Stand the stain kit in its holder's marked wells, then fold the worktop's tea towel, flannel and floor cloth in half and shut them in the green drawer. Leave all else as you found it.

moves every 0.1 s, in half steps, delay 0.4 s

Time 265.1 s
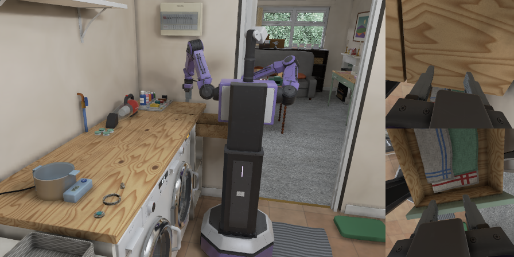C519 R592639776484599503520500598053e667550736 L491627788500600501520499598062e503523720

R564530496510502545495
R556536495510500545500
R548544493508500545495
R538552494508500545500
R528560495508500539495
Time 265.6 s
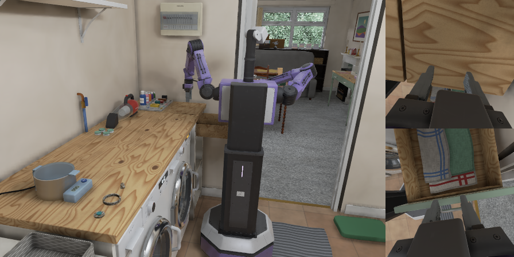C519 R608644775451587511521500598038e695564724 L491627788500600501520499598062e503523720

R514570499507500531500
R502568500506500522495
R494560501503500514500
R494542501503500510495
hold
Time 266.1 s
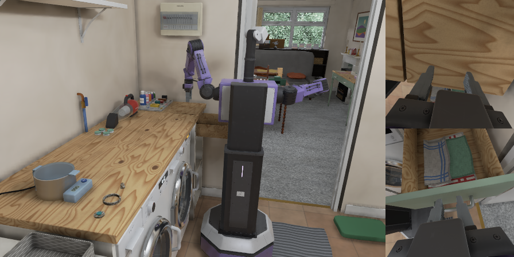C519 R614656774429569515521500598023e709584713 L492627788500600501520499598062e503523720

R498508500500500502495
R500502500
R500500500500502500497
hold
R500500500500500500500
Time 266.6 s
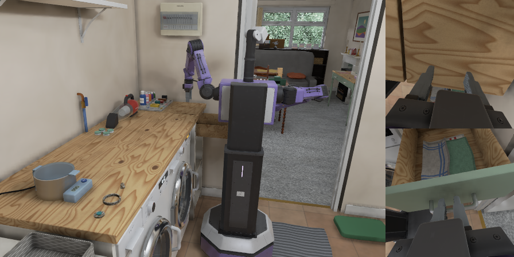C519 R613663774425564516521500598013e709591713 L491627788500600501520499598062e503523720

hold
hold
R494500501
R490500501
R486500503
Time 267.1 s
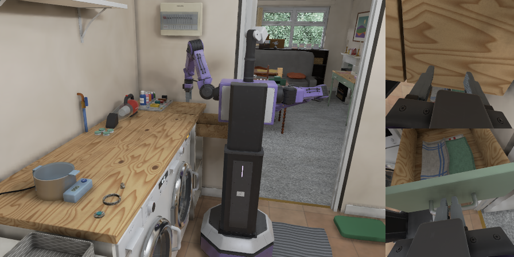C519 R613663774425564516521500598009e709591713 L491627788500600501520499598062e503523720

R484500504
R482500504
R482500504
R482498504
R480498504
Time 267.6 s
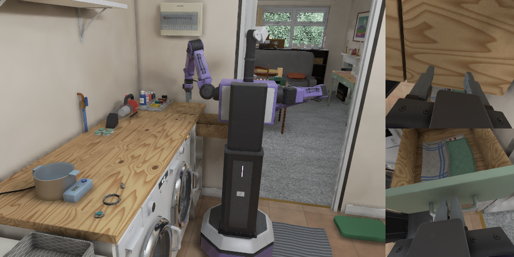C519 R611663775425564516521500598009e708591715 L491627788500600501520499598062e503523720

R476498504
R470498505
R463498508
R459498508
R453498509e473496537
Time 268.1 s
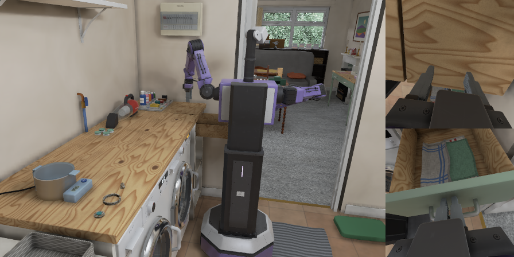C519 R607663775425565516521500598009e706590718 L492627788500600501521499598062e503523720

R449498509e471498537
R445498509
R443498512
R443498512
R443498512
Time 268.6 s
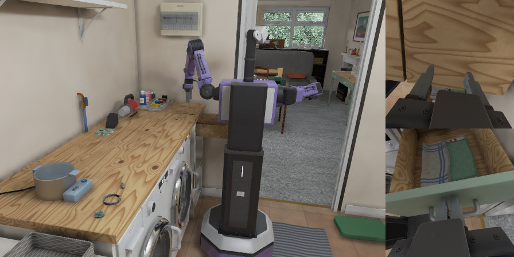C519 R600663777425565516521500598009e701589725 L492627788500600501520499598062e503523720

R443498512
R445498511
R445500511
R445500509
R443500510
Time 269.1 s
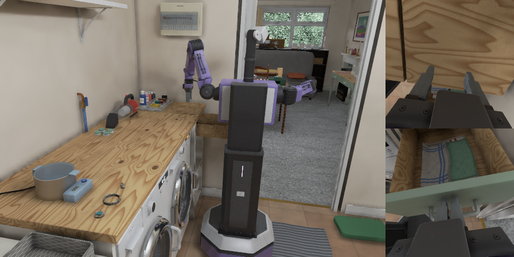C519 R589663779425565516521500598010e693587733 L492627788500600501520499598062e503523720

R445500509
R443498510
R445498509
R445498509
R445498511
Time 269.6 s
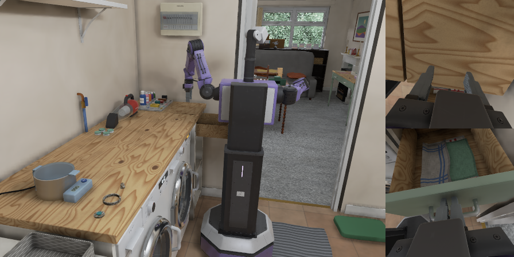C519 R576663782425565516521500598009e683584741 L492627788500600501520499598062e503523720

R445498511
R443500512
R443500512
R445500511
R445500511
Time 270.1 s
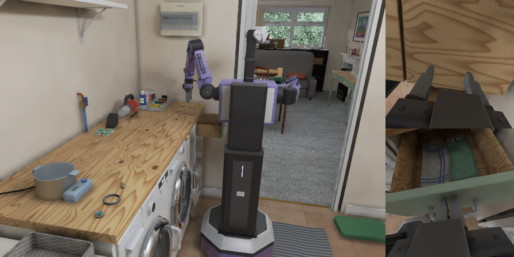C519 R567663784425565516521500598009e672583746 L492627788500600501520499598062e503523720

R445498511
R445498509
R445498509
R445498509
R445498509
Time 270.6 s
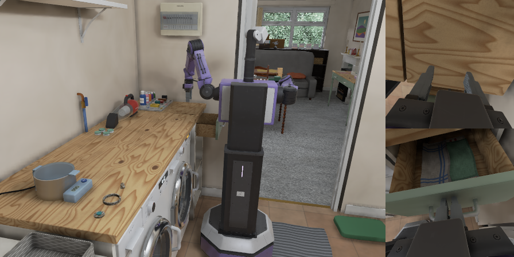C519 R555663786425565516521500598009e661583749 L492627788500600501520499598062e503523720

R445500511
R445500511
R447500511
R451500509
R455500508
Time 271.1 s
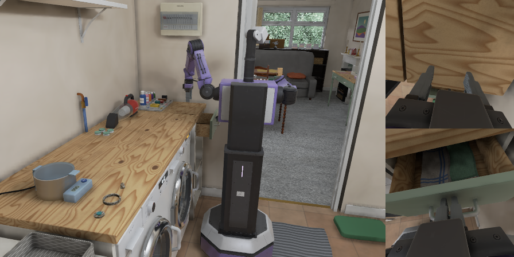C519 R543663789425565516521500598009e651584751 L492627788500600501520499598062e503523720

R459500508
R463500508
R468498505
R474498505
R478500504
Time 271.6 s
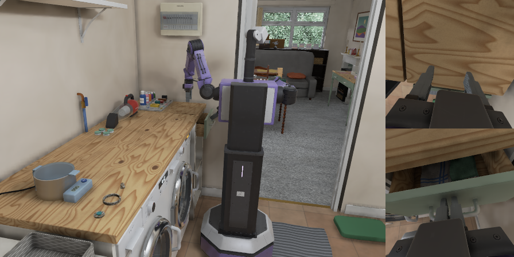C519 R535663790425565516521500598009e642587751 L492627788500600501520499598062e503523720

R484500504
R488500501
R492500501
hold
hold
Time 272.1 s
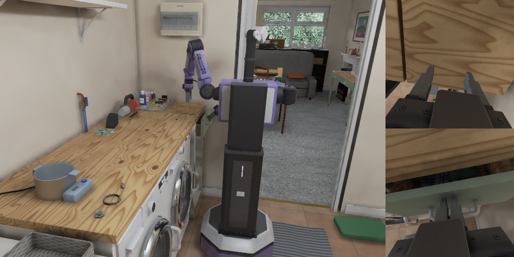C519 R529663792425565516521500598009e638589751 L492627788500600501520499598062e503523720

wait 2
R496500500
R494500501
R490500501
R488500501
R488500503
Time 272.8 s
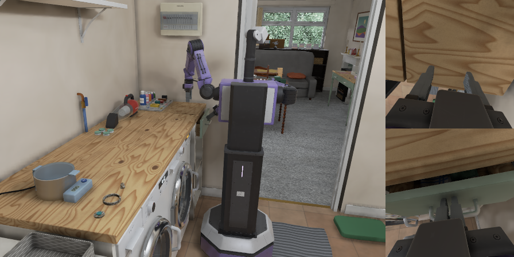C519 R528663792425564516521500598009e637589751 L492627788500600501520499598062e503523720

R488500503
R488500503
R488500501
R488500501
R488500501
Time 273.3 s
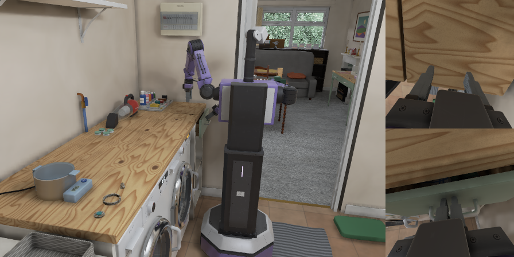C519 R527663792425565516521500598009e635590751 L492627788500600501520499598062e503523720

R488500501
R490500501
R492500503
R492500503
R492500503
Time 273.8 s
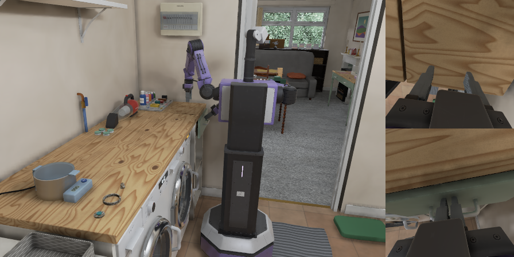C519 R524663792425564516521500598009e633591750 L491627788500600501520499598062e503523720

R490500503
R490500501
R490500503
R490500503
R490500503
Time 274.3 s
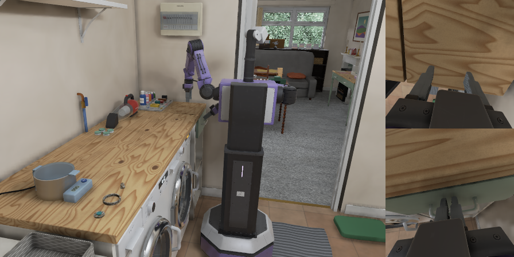C519 R522663793425564516521500598009e631592750 L491627788500600501520499598062e503523720

R488500503
R484500504
R482500504
R498500500
hold
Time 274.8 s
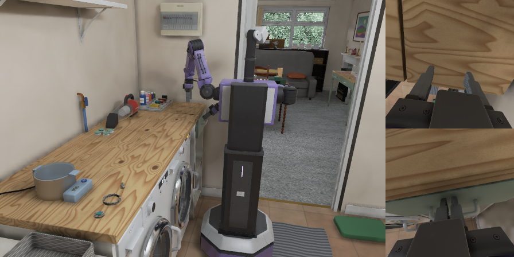C519 R521663793425565516520500598010e630593750 L492626788500600501521499598062e503523720

hold
hold
R496500500
hold
R504496500500500500540
